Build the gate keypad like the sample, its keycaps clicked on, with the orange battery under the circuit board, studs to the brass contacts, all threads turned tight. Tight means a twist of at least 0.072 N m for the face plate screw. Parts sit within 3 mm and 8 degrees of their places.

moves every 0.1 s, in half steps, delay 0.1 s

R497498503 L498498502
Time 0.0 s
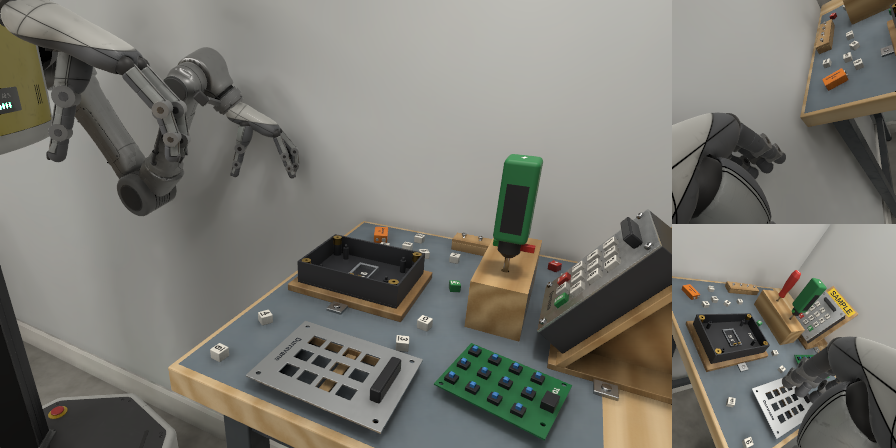C521 R441523371500600500600500510104t509490633i525612635m507613635r489613631e362482300 L460560486500600500400500490104t509510633i525388635m506387635r489387631e386577507

hold
Rr500489501
Rr499455493
Ri501500500r499436468
Rr500445443
Rr501474448
hold
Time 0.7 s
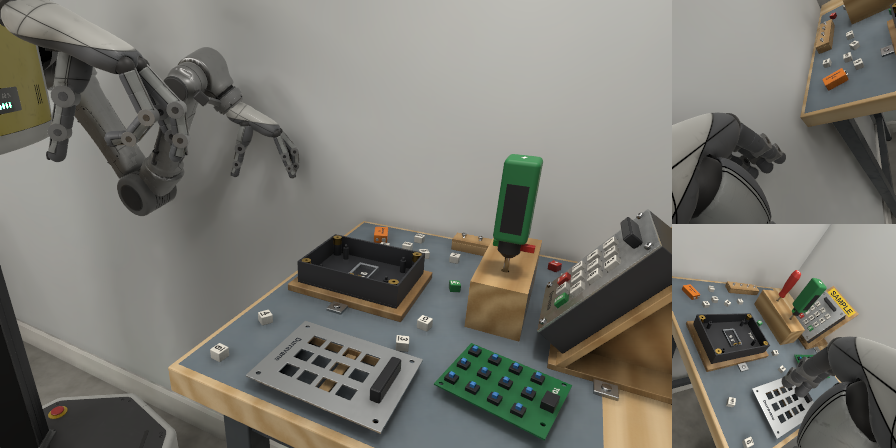C521 R441523371500600500600500510104t509490633i526612635m507613635r488548601e362482300 L460560486500600500400500490104t509510633i525388635m506387635r489387631e386577507

hold
hold
R498494500 L496496501
R498484500e500486500 L496486501e500486500
R497472503e500472500 L498472500e500472500
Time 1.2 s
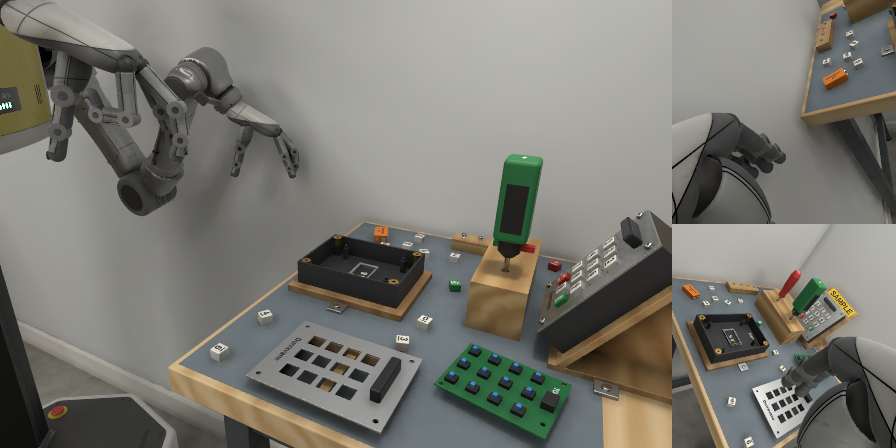C521 R441523371500600500600500510104t509490633i526612635m507613635r489543572e362482300 L460560486500600500400500490104t509510633i525388635m506387635r489387631e386577506

R497460503e500460500 L498460502e500460500
R497452503e500456500 L497452503e504456499
R497444503e502452502 L497446503e507452496
R498448500e502454500 L498448502e507454496
R498454500e500456500 L498454502e504456499
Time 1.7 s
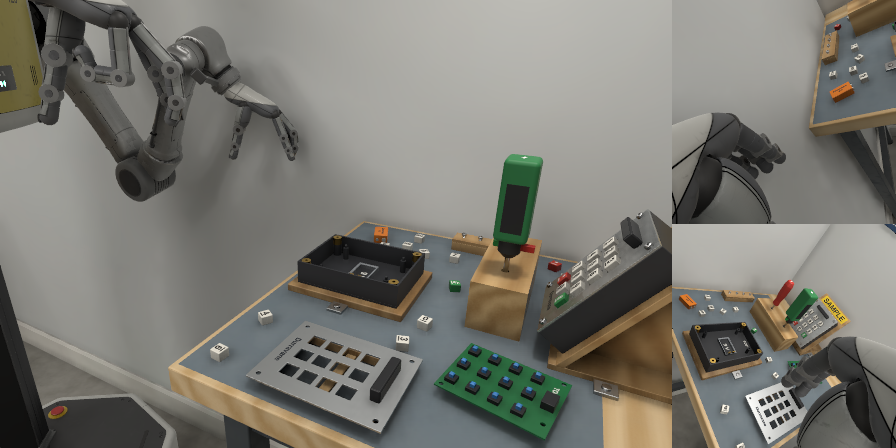C521 R441512371500600500600500510104t509490633i526612635m507613635r489543572e362472300 L460549486500600500400500490104t509510633i525388635m506387635r489387631e387567506

R497458503e500456500 L498458500e502458500
R497456503e500456500 L498458500e502458500
R497460503e500458500 L497460503e500460500
R497460503e500460500 L497458503e500460500
R497458503e500460500 L498458502e500458500
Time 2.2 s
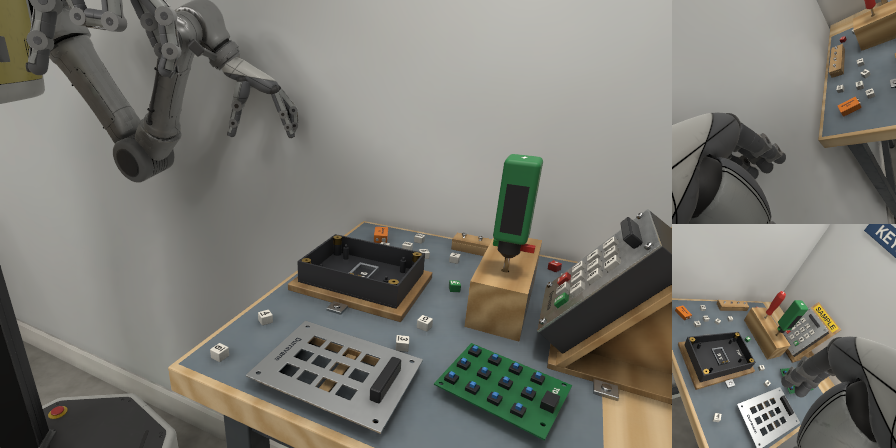C521 R441501371500600500600500510104t509490633i526612635m507613635r489543572e362460300 L460537486500600500400500490104t509510633i525388635m506387635r489387631e387555506

R497456503e500456500 L498456502e500456500
R497454503e500454500 L497456503e500456500
R496454501e500456500 L496456501e502458500
R498456500e500458500 L498458500e502458500
R498464502e500458500 L498462502e498460500
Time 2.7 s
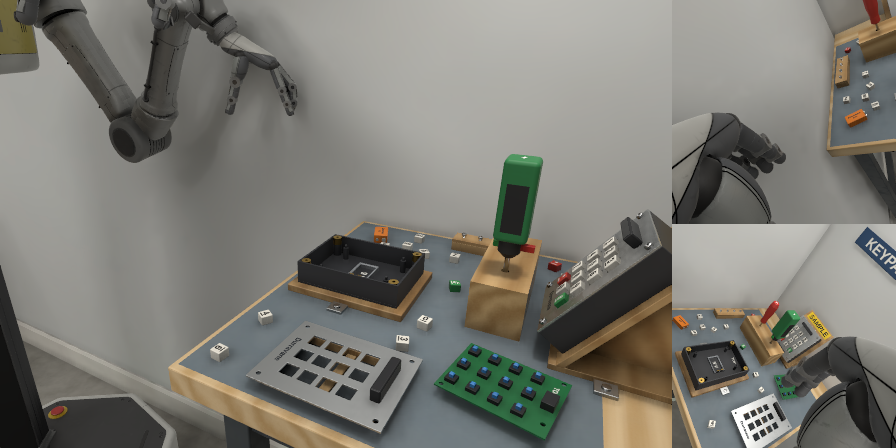C521 R441489371500600500600500510104t509490633i526612635m507613635r489543572e362449300 L460526486500600500400500490104t509510633i525388635m506387635r489387631e387544506

R497472503e500462500 L498472502e490466502
R497484503 L497486503e492480502
hold
hold
hold
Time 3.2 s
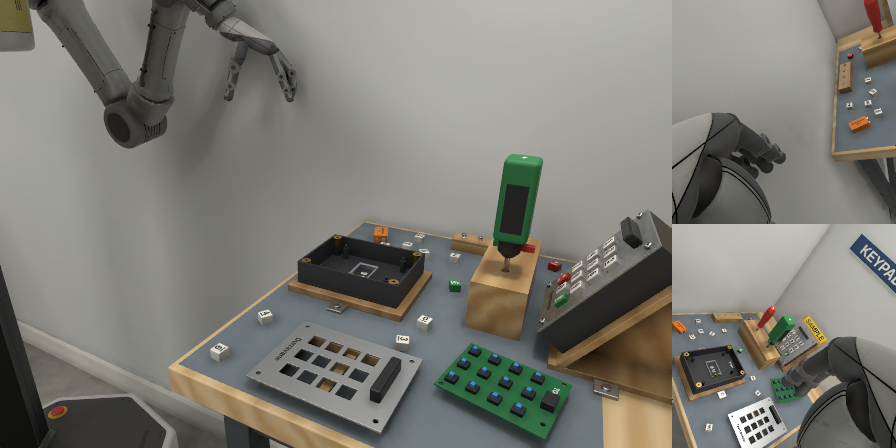C521 R441484371500600500600500510104t509490633i526612635m507613635r489543572e362441300 L460520486500600500400500490104t509510633i525388635m506387635r489387631e386537507

hold
Rt500502501i500499500 L498502500
Rt501506501i500496501m500496500 L503528493504502499500e495506532
Rt501509501i500493501m500493500 L507562484510504498500e488510566
Rt502510500i500490500m500490500 L505588476511508495500e482508594
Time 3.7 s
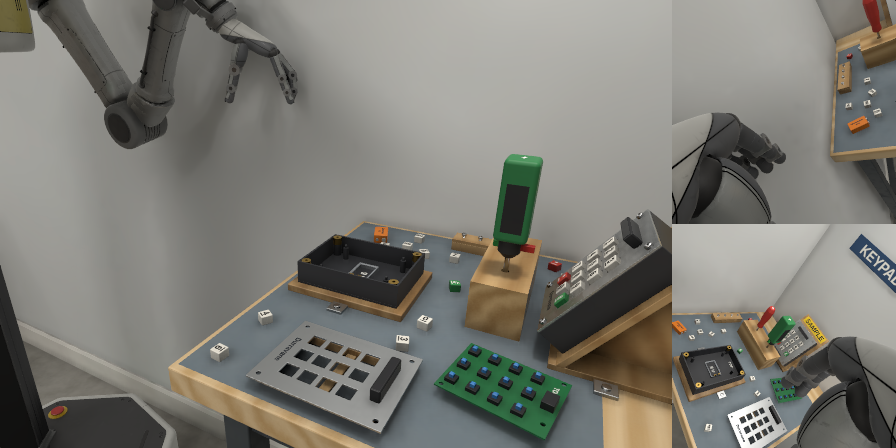C521 R441483371500600500600500510104t509491633i526610635m507612635r489543572e362441300 L460523485500600501400500491104t509510633i525388635m507387635r489387631e385538509

Rt501507500i500489500m500489500 L501604467508512492500e483500610
Ri500491499m500489500 L487612462501516487500e464506594
Rt500502499i500491500m500489500 L474612457492520481500e432520562
Rt501506500i500490500m500489500 L454602449482526475500e398528549
Rt501509500i500489500m500489500 L435590447471530470500e376526552
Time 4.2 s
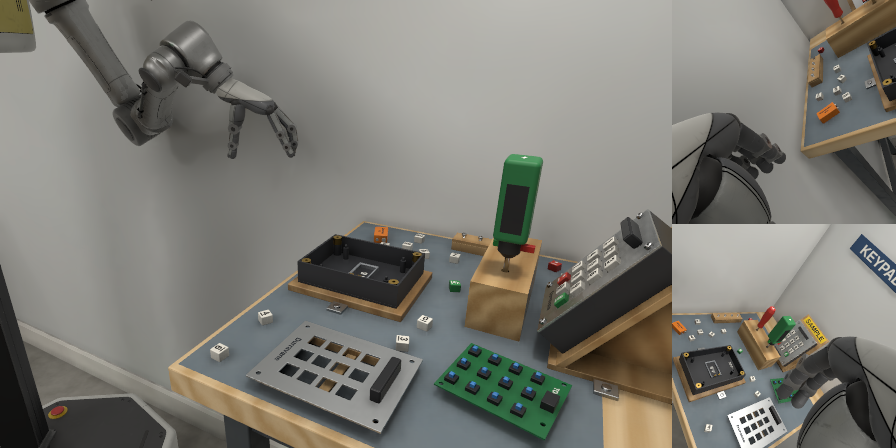C521 R441483371500600500600500510077t511502634i526595635m506596635r489543572e362442300 L460550475510599507401510503104t509510633i525388635m506387635r489387631e376540532

Rt502510500i500490500m500490500 L417574451457532471500
Rt502509500i500496500m500495500 L401558460447534473500
Rt502510500i500497500m500496500 L390538475438528481500
Rt500508499i500494499m500495499r500500499 L382524493436522490500
Rt500499500i500498500m500499500 L389508527442504505500
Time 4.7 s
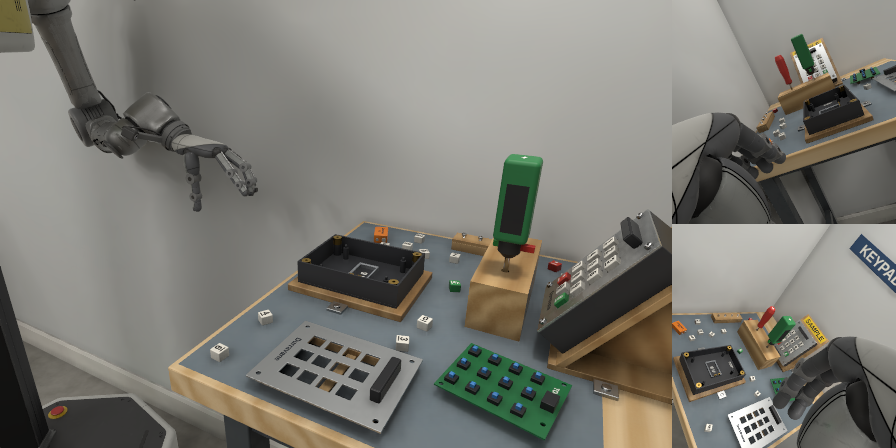C521 R441483371500600500600500510052t513515634i526583636m506583635r489543572e362441300 L438568462529589464409537519104t509510633i525388635m506387635r489387631e338544545

Rt500499500 L404498556453488521500
Rt500501500 L433496574470476531500e415462539
Ri500501500r500500501 L461498584486470538500e451468539
L485500587495468542500
L495502581499470541500
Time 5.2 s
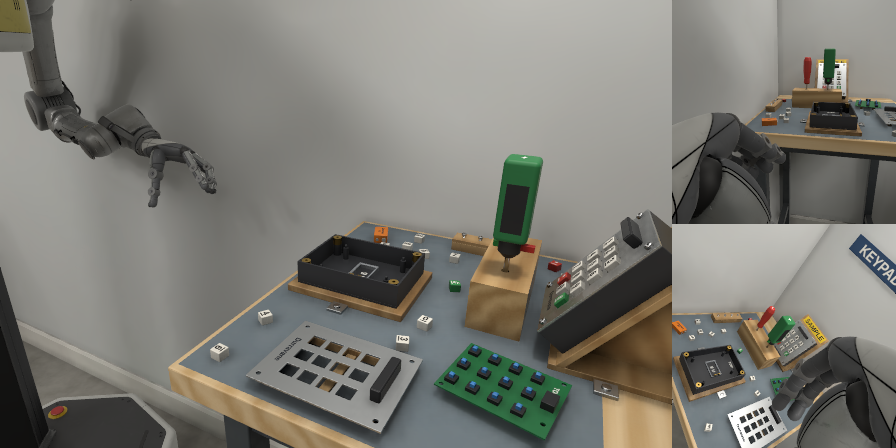C521 R441483370500600500600500510047t513519634i526581636m506582635r489543571e362441300 L417568475521576439403523495104t509510633i525388635m506387635r489387631e310536555

L501504571500472537500
L505504560501476531500
L502500536502486518500
hold
L499498504502500502500
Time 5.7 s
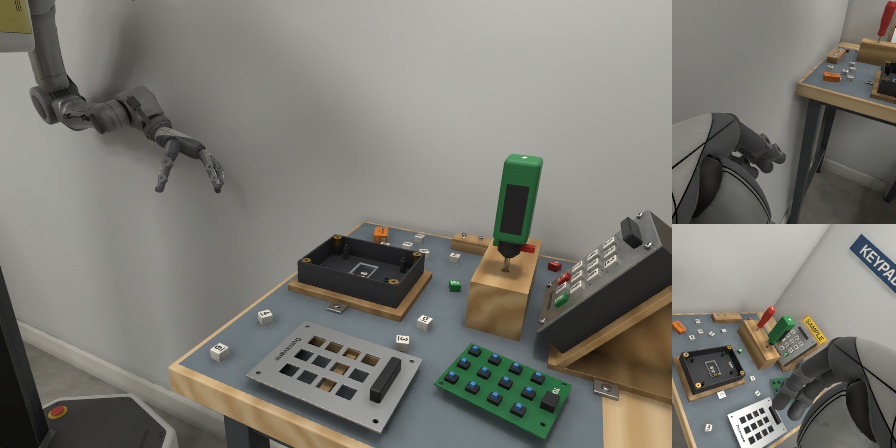C521 R441483371500600500600500510046t514520634i526581635m506582635r489543572e362441300 L417570491511580441404494474104t509510633i525388635m506387635r489387631e311533561

hold
hold
hold
hold
R495496503
L497498503
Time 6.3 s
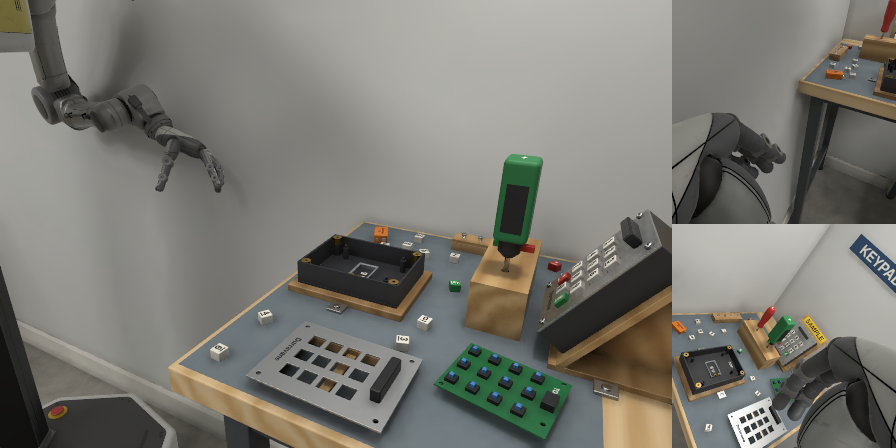C521 R441483371500600500600500510046t514520634i526581635m506582635r489543572e362441300 L417570492511581442404494474104t509510633i525388635m506387635r489387631e312533561

R495496503
hold
hold
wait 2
R501498506504502499500
R505500511510504498500
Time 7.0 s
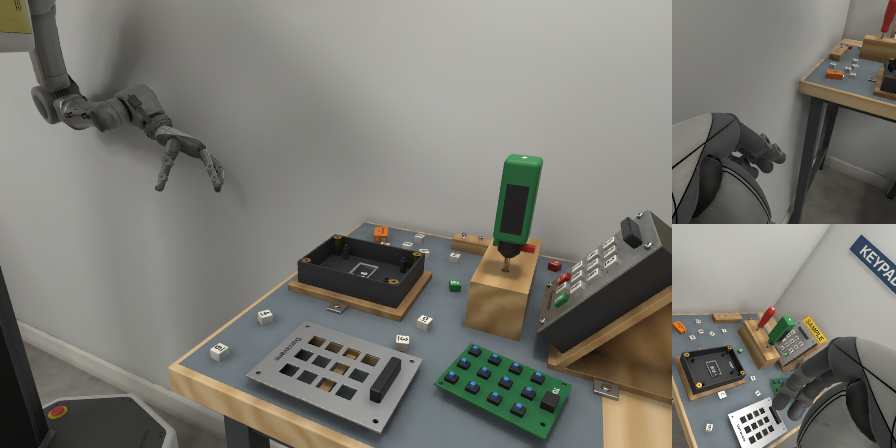C521 R440483371500600500600500510046t514520634i526581635m506582635r489543572e362442300 L417569492511581442404494474104t509510633i525388635m506387635r489387631e312533561

R510502516516506497500
R515504523523508495500
R521504532533510493500
R525502538541512493500e500536498
R530498543550514493500e502540500
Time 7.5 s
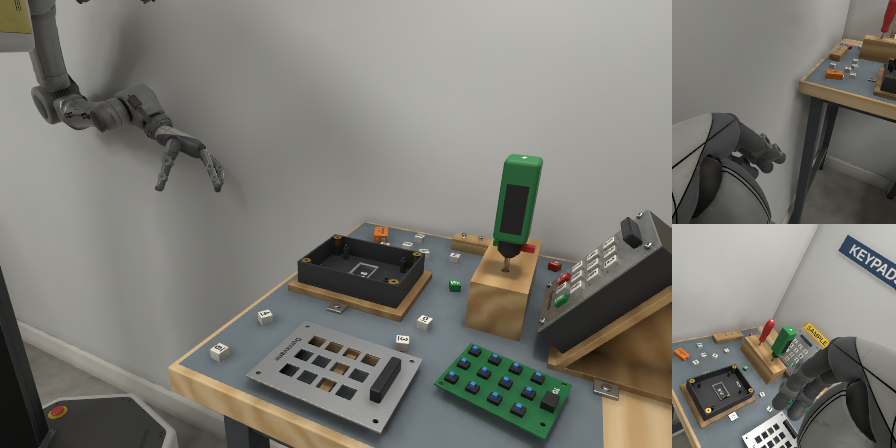C521 R445484377504598518600496503046t514520634i526581635m506582635r489543572e362446300 L417569492511581442404494474104t509510633i525388635m506387635r489387631e312533561

R533496546556516494500e502548498
R538492551564518494500e502556498
R538486553572520494500e505562503
R540480551579520497500e505570505
R539474549586518499500e508574508
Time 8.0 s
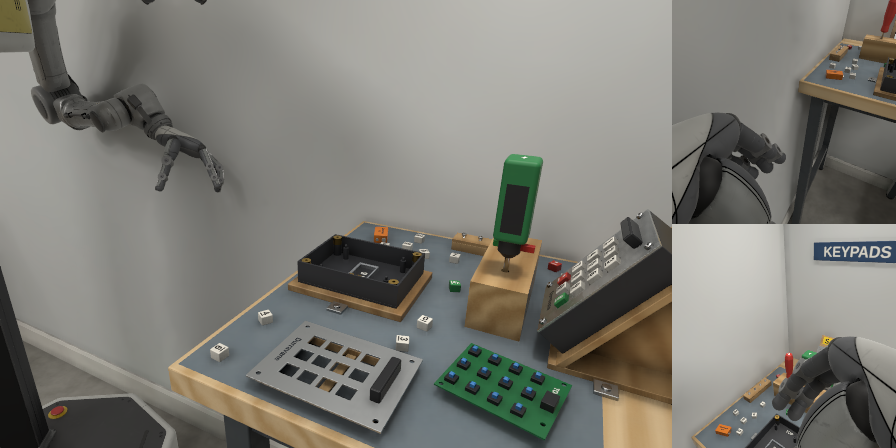C521 R455482391514575565599495485046t514520634i526582635m506582635r489543572e363458300 L417569492511581442404494473104t509510633i525388635m506387635r489387631e312533561

R539468545593516502500e513576513
R535464537599516505500e514580517
R529462530604512506500e517580521
R525464521606508507500e520582526
R519468512611502510500e523586532
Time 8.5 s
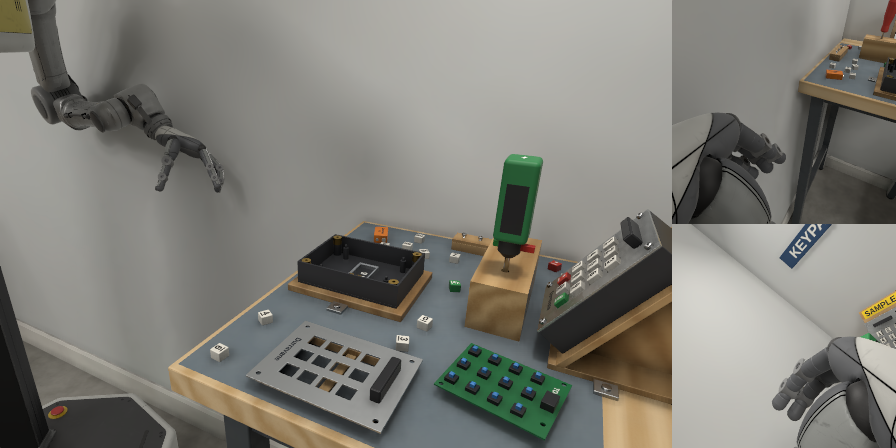C521 R466470403525501597595518476046t514520634i526582635m506582635r489543572e367477303 L417569492511581442404494473104t509510633i525388635m506387635r489387631e312533561

R513476505613496510500e529586539
R506486499613492510500e530586544
R498498492615486511500e532584550
R490510492617480509500e537580555
R486524491618474507500e541578563
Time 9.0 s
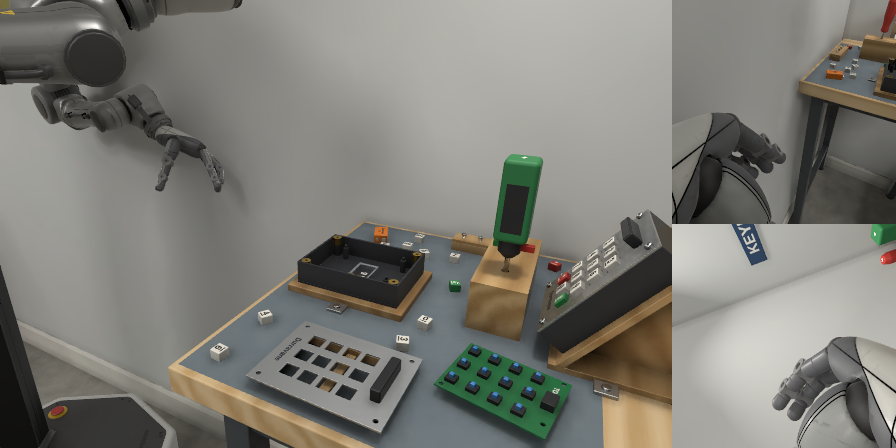C521 R470462402526419552592537513046t514520634i526582635m506582635r489543572e375498313 L417569492511581442404494473104t509510633i525388635m506387635r489387631e312533561

R490540492625468509500e545576572
R505560493634464515500e551574583
R528580498640460522500e553568591
R550598513639460528500e552562595
R567614532635462536500e550552595
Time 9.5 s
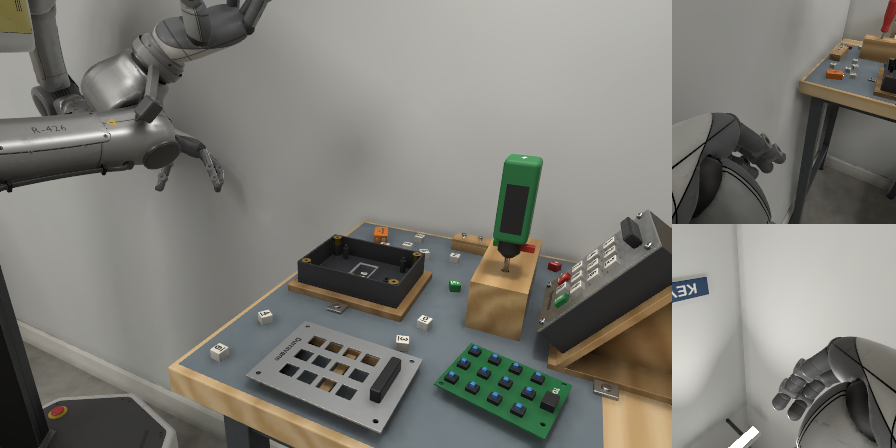C521 R472476395538421452576497565046t514520634i526582635m506582635r489543572e387517333 L417569492511581442404494473104t509510633i525388635m506387635r489387631e312533561

R571628554632466540500e547544594
R564632576628472543500e543534593
R550630595620478543500e538526590
R531622610612486543500e535520584
R512612620602492545500e530516581
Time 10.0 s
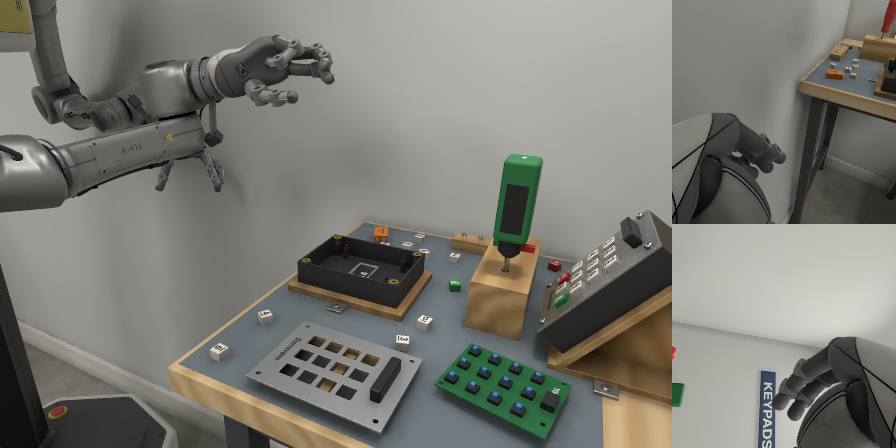C521 R491513410567523430569447549046t514520634i526582635m506582635r489543572e399528357 L417569492511581442404494473104t509510633i525388635m506387635r489387631e312533561

R495600626594498545500e528512578
R481588627583502543500e527506574
R468574624573506541500e523504569
R462562617564510541500e520500563
R456550606554510539500e517498558
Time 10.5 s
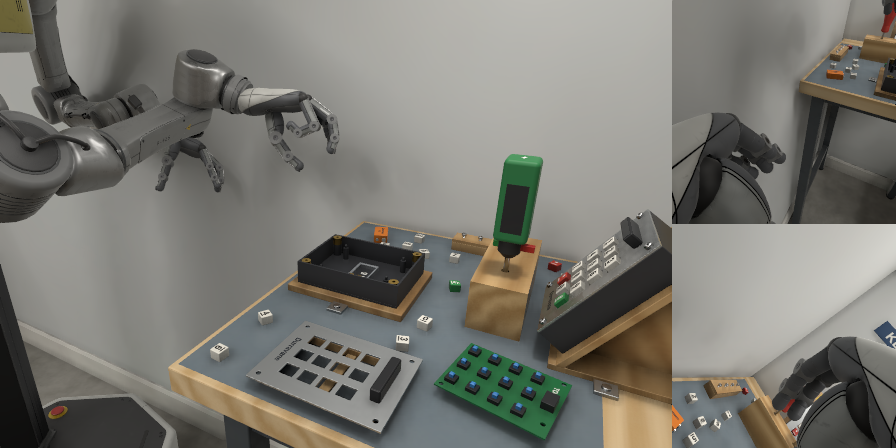C521 R488543445545587478589455504046t514520634i526582635m506582635r489543572e406531378 L417569492511581442404494473104t509510633i525388635m506387635r489387631e311533561

R455538594543510536500e513496550
R457530581536510531500e512496544
R458522571528510526500e511496539
R463516555522508524500e507498531
R470512541516506519500e505496523
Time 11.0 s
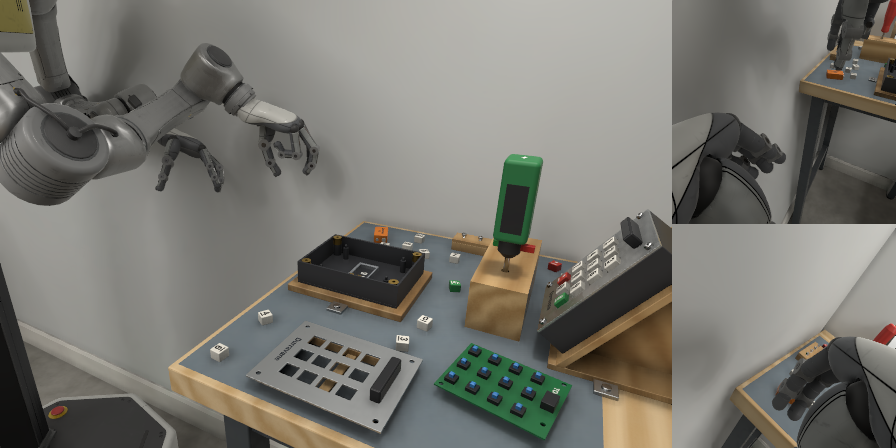C521 R476554472515598511598487482046t514520634i526582635m506582635r489543572e409530391 L417569492511581442404494473104t509510633i525388635m506387635r489387631e311533561

R478506529513504512500e504496518
R485502516508504507500e504498509
R493500504503502503500
hold
hold
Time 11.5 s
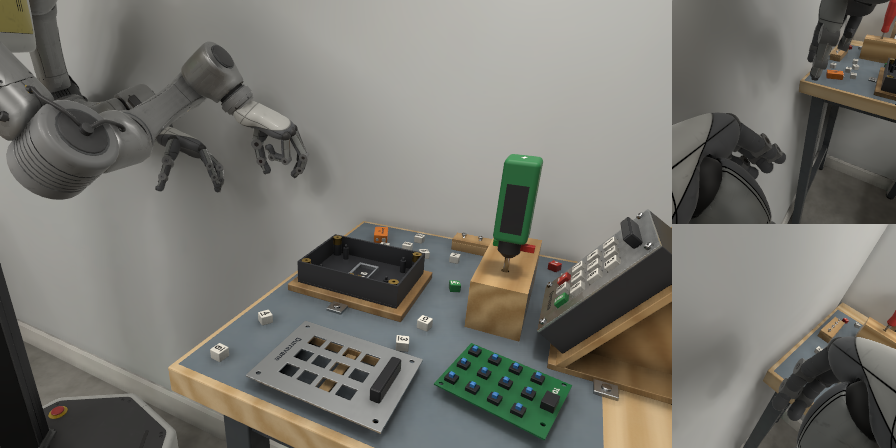C521 R470556479505598520597500478046t514520634i526582635m506582635r489543572e410530395 L417569492511581442404494474104t509510633i525388635m506387635r489387631e311533561

hold
hold
hold
R499500494
hold
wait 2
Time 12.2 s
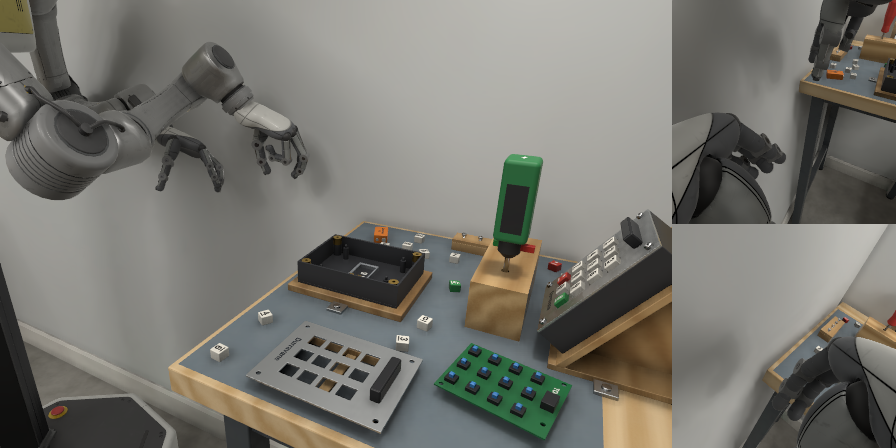C521 R470557479505598520597500478046t514520634i526582635m506582635r489543572e410530395 L417569492511581442404494474104t509510633i525388635m506387635r489387631e311533561

B503498501
B510492502
B520483504
B530476505
B538470507
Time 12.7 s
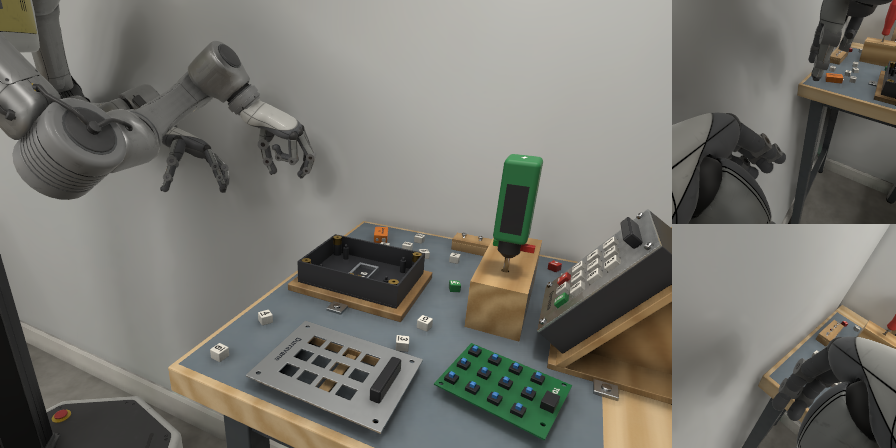C521 R476556476505598520598499479046t514520634i526582635m506582635r489543572e415530392 L422569489512580442404494473104t509510633i525388635m506387635r489387631e316533558

B543464508
B547461509
B549461509
B549461509
B546463508
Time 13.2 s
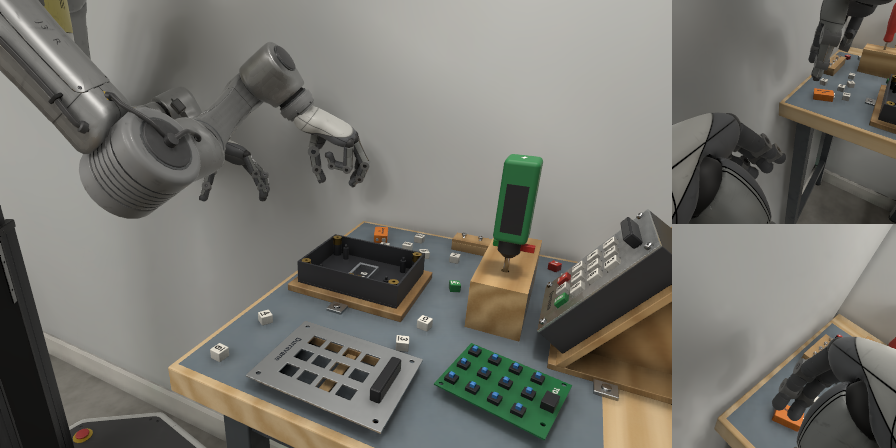C521 R502557463504598520598500482046t514520634i526582635m506582635r489543572e442530378 L448569475513581442405494470104t509510633i525388635m506387635r489387631e338533541

B540467507
B533473506
B525479505
B516487503
hold
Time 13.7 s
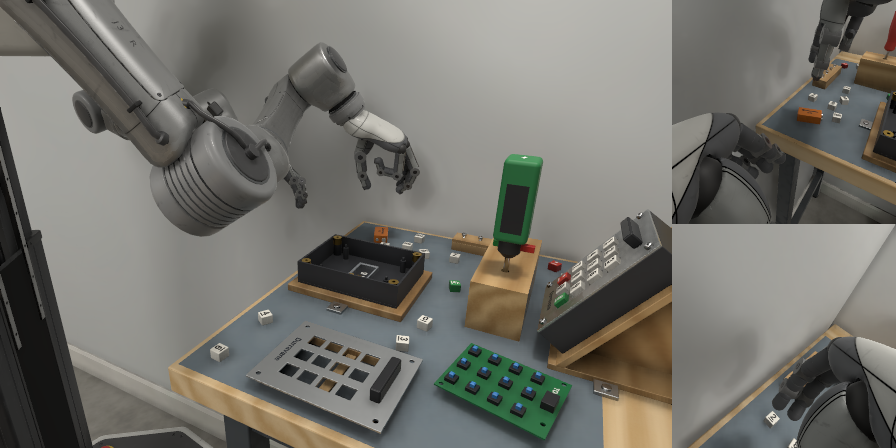C521 R522557454503598521599500484046t514520634i526582635m506582635r489543572e465530367 L468570464514581443406494467104t509510633i525388635m506387635r489387631e357533527

hold
hold
hold
hold
hold
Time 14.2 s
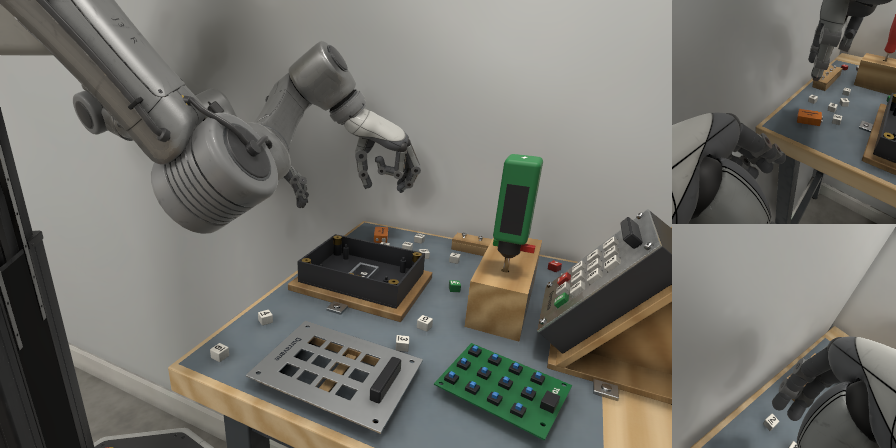C521 R522557455504598520599500484046t514520634i526582635m506582635r489543572e467530367 L468569464514581443406494467104t509510633i525388635m506387635r489387631e359533526

hold
hold
hold
hold
R500508498496500501500
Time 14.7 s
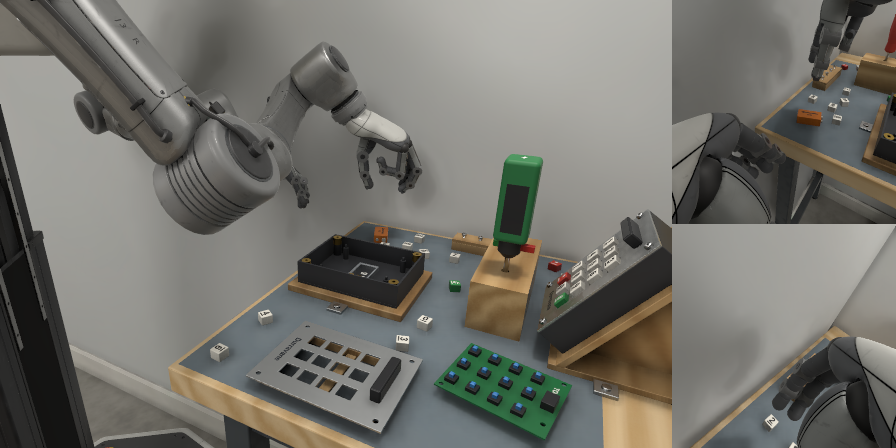C521 R522557454504598520599500484046t514520634i526582635m506582635r489543572e467530367 L468569464514581443406494467104t509510633i525388635m506387635r489387631e359533526

R500522500490500502500
R498542502480500502500
R499558504474500504500
R498554502478500503500
R498540500484500503500
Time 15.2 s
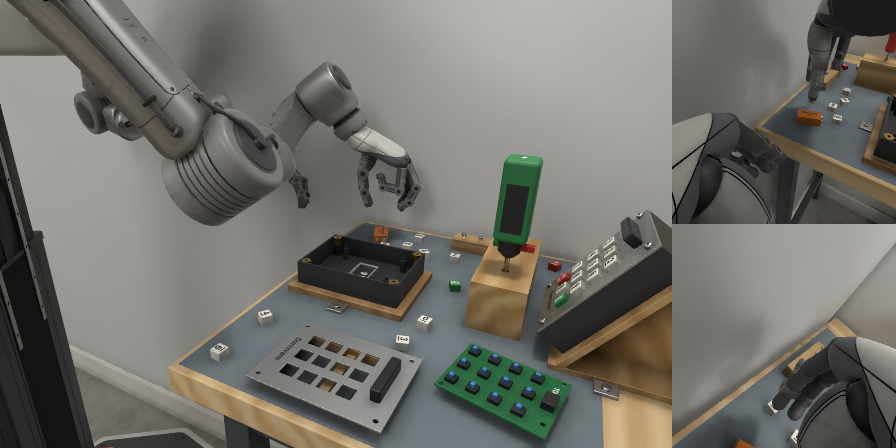C521 R523567455501600505599500484046t514520634i526582635m506582635r489543572e468529372 L468569464514581443406494467104t509510633i525388635m506387635r489387631e359533526

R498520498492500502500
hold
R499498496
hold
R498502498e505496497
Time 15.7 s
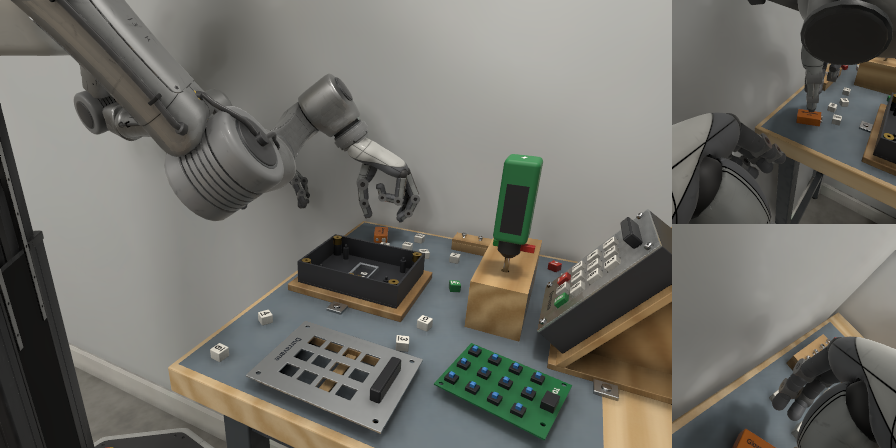C521 R522571455500600500599500484046t514520634i526582635m506582635r489543572e467529375 L468569464514581443406494467104t509510633i525388635m506387635r489387631e359533526

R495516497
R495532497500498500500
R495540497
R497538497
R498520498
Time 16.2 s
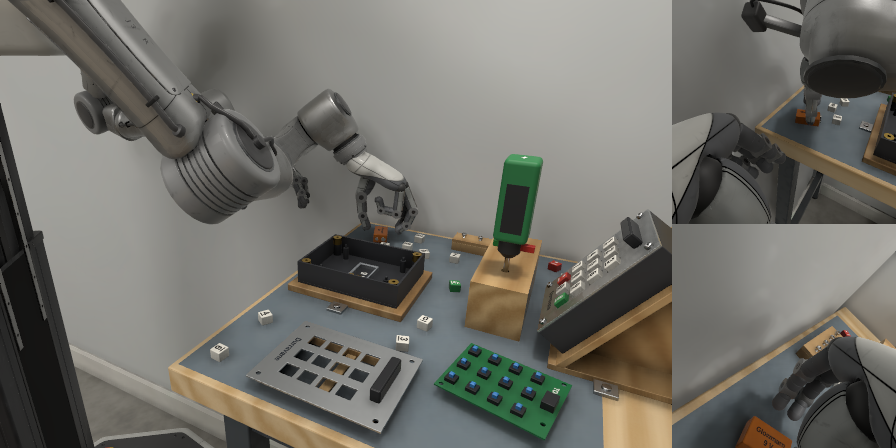C521 R522579454500600500599500485046t514520634i526582635m506582635r489543572e466530375 L468569464514581443406494467104t509510633i525388635m506387635r489387631e359533526

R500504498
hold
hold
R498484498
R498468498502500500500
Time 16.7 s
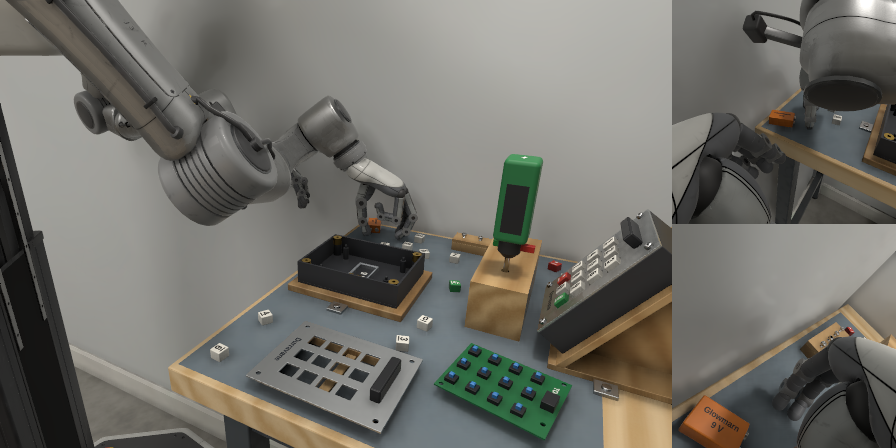C521 R522580454500600500599500485046t514520634i526582635m506582635r489543572e466530375 L468569464514581443406494467104t509510633i525388635m506387635r489387631e359533526

R497454507506498499500e511492495
R495450515512498497500e510492498
R490460539520500498500e500500508
R486478556526500496500e489506517
R488498548522498497500
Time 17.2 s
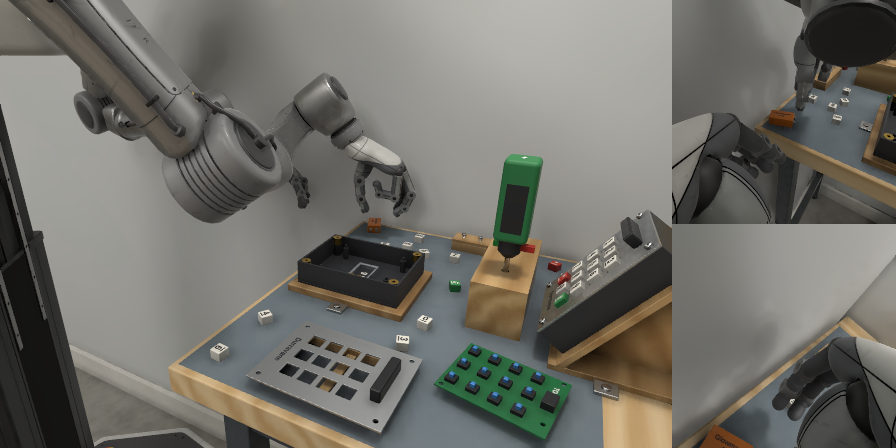C521 R521570461501599511599500485046t514520634i526582635m506582635r489543572e467529375 L468570464514581443406494467104t509510633i525388635m506387635r489387631e359533526

R492512528516498497500
R496510511
R498502500
hold
hold
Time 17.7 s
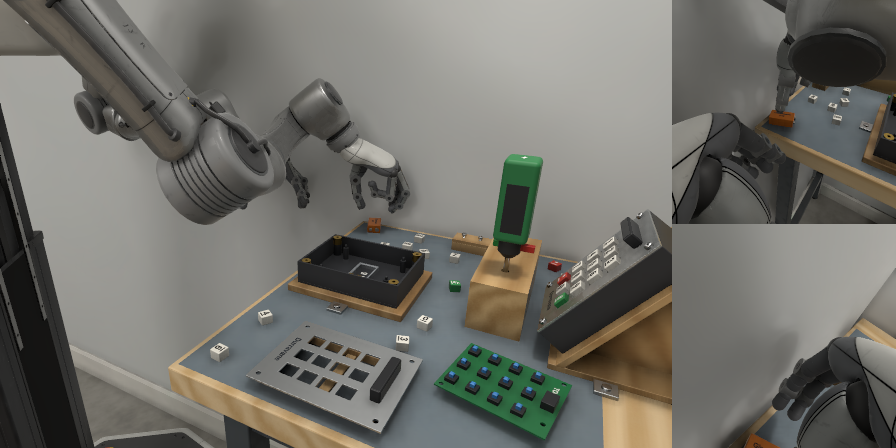C521 R520571467503598520599500486046t514520634i526582635m506582635r489543572e464531377 L468569464514581443406494467104t509510633i525388635m506387635r489387631e359533526

R497516497500502500500
R495534497
R497542497
R497536497
R499520496
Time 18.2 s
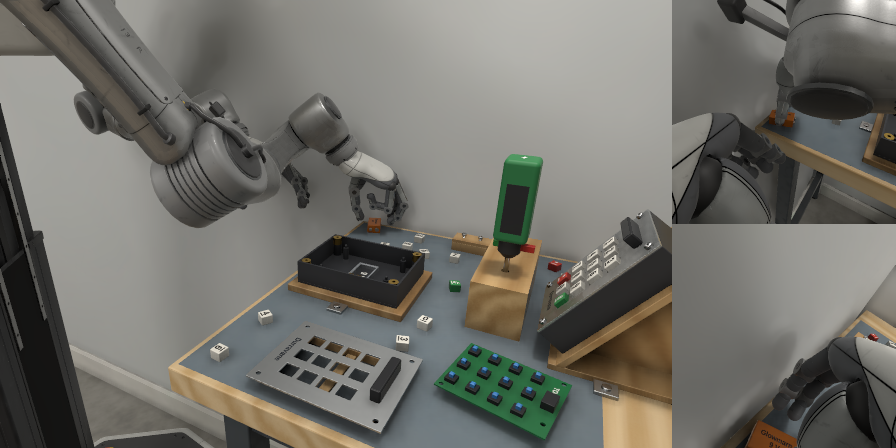C521 R519579467503598520599500485046t514520634i526582635m506582635r489543572e462532377 L468569464514581443406494467104t509510633i525388635m506387635r489387631e359533526

R499506496
hold
hold
Rt500501500i500498500m500498500
Rt501504500i500495500m500495500
Ri500495500
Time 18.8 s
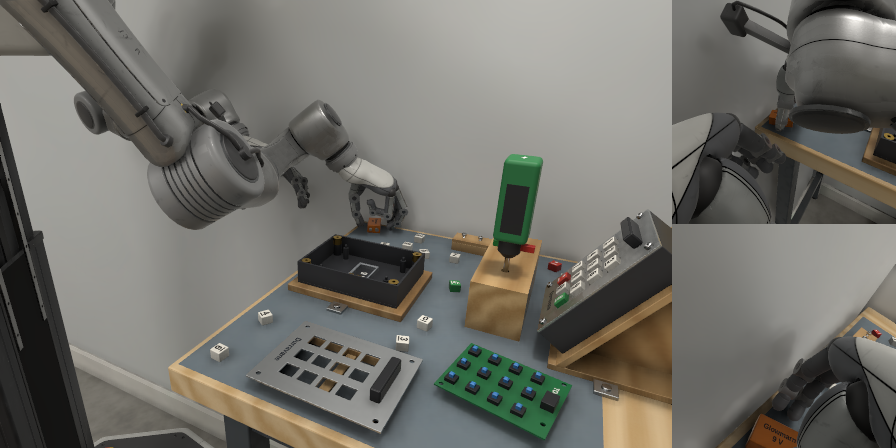C521 R519580467503598520599500486043t514521634i526580635m506580635r489543572e462533377 L468569464514581443406494467104t509510633i525388635m506387635r489387631e359533526

Rt501504500i500495500m500495500
Rt500503500i500495500m500495500
Rt500503500i500495500m500495500
Rt500503500i500495500m500495500
Rt501503500i500495500m500495500
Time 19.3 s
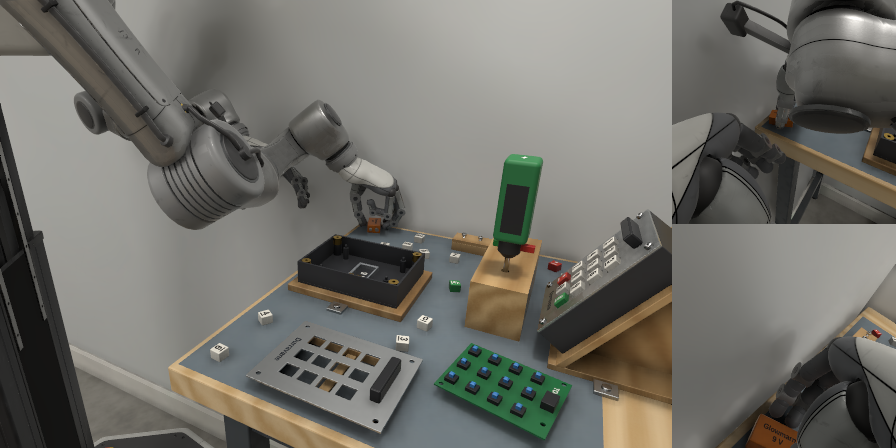C521 R519580467503598520599500486031t514526634i526572635m506573635r489543572e462533377 L468569464514581443406494467104t509510633i525388635m506387635r489387631e359533526

Rt501504500i500495500m500495500
Ri500495500m500495500
Rt501504500i500494500m500495500
Rt500503499i500498499m500498499r500500499
Rt501510498i499496498m500496498r500501497
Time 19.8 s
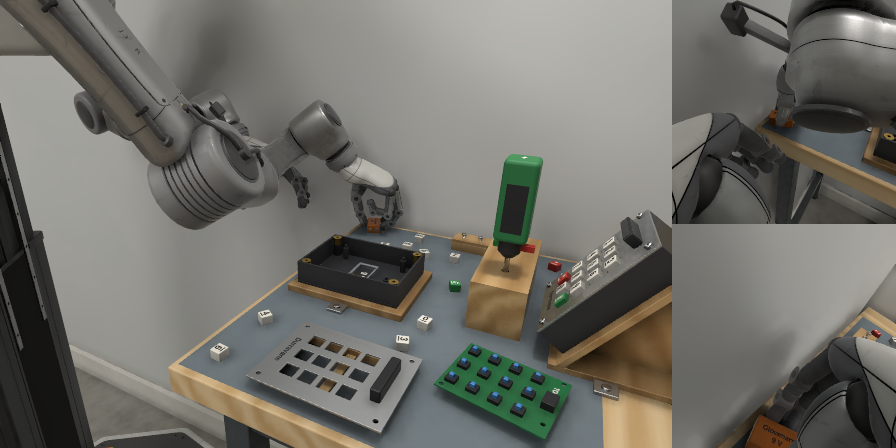C521 R519580467503598520599500486023t515528634i526566636m506567636r489543572e462533377 L468569464514581443406494467104t509510633i525388635m506387635r489387631e359533526

Rt501517495i498494497m500494496r500500497
R498496498t501518496i498493498m500493497r500500497
R497482497502502500500t501518496i499491498m500492497r500500497
R498468490t501517496r500500497e511494493
R495456466500506500500t501516496r500500497e509498475
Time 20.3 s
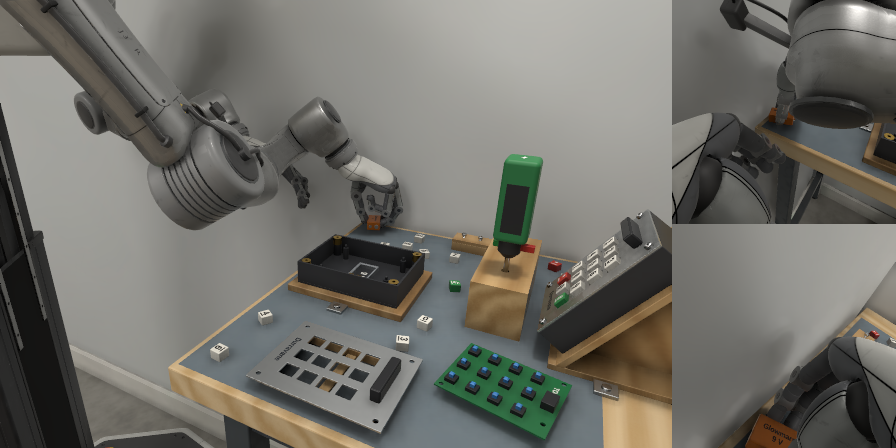C521 R519578467503598521599500485021t515530634i526567636m507567635r489544567e461533377 L468569464514581443406494467104t509510633i525388635m506387635r489387631e359533526

R491448441500508500500t501516496r500501497e501506457
R485454413500512500500t501516495i498491497r500501497e489512439
R481464396498516500500t501517495r500501497e480514429
R479476388498520502500t501517495r500501497e473514426
R479484386498522502500t501517495e469514425 L499498496
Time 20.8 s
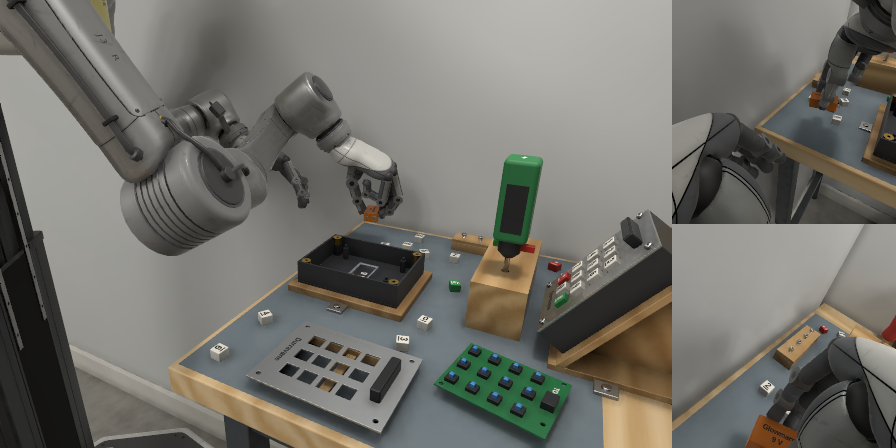C521 R516567447506598521597500474021t515530634i526566636m507567635r489545562e460535363 L468569464514581443406494467104t509510633i525388635m506387635r489387631e359533526

R481490385498522500500t501517495r500501498e465512424 L501488485
R481498385498520500500t501517495r500501499e460510421 L504478472
R482508389498516500500t501517495e456506424 L506470464
R484518399498514500500t501517495r500501500e457502428 L508468461
R488524427500510500500t501517495e466500446 L508470463
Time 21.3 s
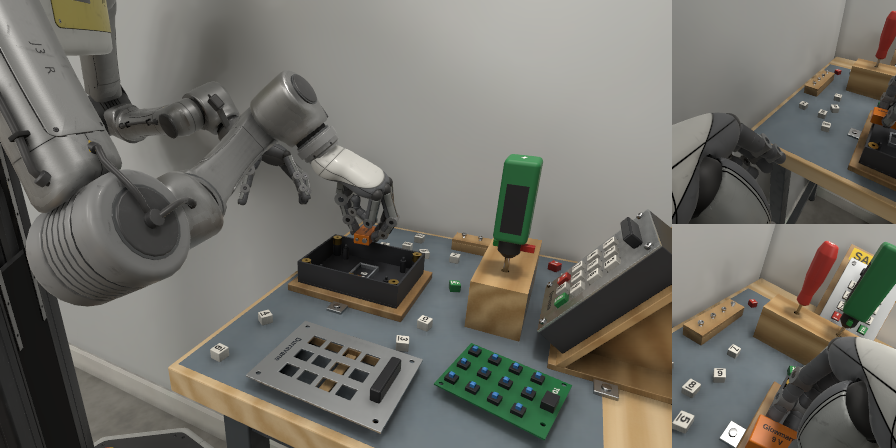C521 R512567417509598519591500458021t515530634i526566636m507567635r489546560e449538342 L469565459515581443406494467104t509510633i525388635m506387635r489387631e361535523

R490528457500506500500t501517495e477500468 L505474468
R496518480t501517495 L502484483
R497504495498502500500t501517495 L499494496
R498498500t501517495
Rt501517495
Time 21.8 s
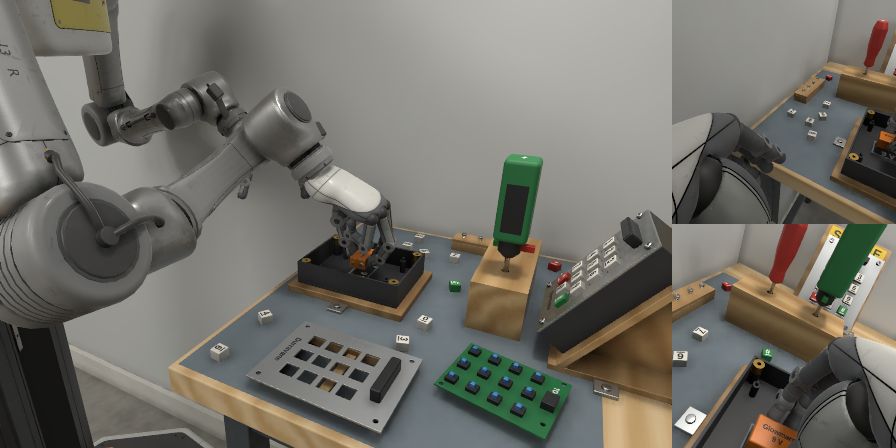C521 R510571409509598519589500454021t515530634i526566636m507567635r489547560e444538333 L471560453514581443406494467104t509510633i525388635m506387635r489387631e366539519

Rt501517495
Rt501517495
Rt501517495 L499498496
Rt501517495
Rt501517495 L497500497
Rt501517495 L498500498
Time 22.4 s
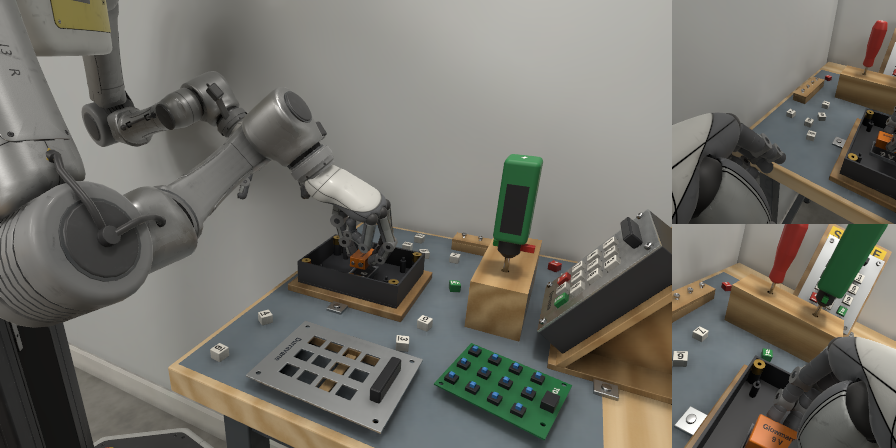C521 R510571409509598518589500454021t515530634i526566636m507567635r489547560e444538334 L471560453514581443406494467104t509510633i525388635m506387635r489387631e366539519

Rt501517495
Rt501517495
R498504500t501517495
R498512500500496498500t501517495
R498520498t501517495
R498522498500498500500t501517495 L498498498
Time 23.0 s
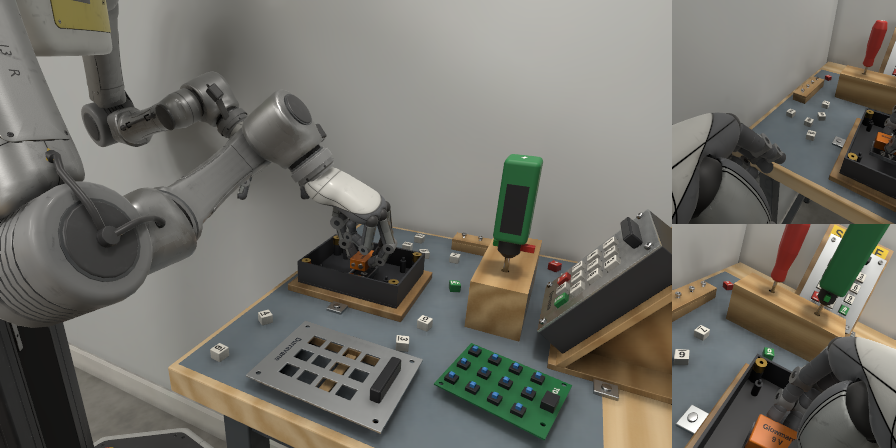C521 R511573409510598518589500455021t515530634i526566636m507567635r489547560e444538333 L471561453514581443406494467104t509510633i525388635m506387635r489387631e366539519

R498516498t501517495
Rt501517496
Rt501517496
Rt501517495i499492497
Rt501517495
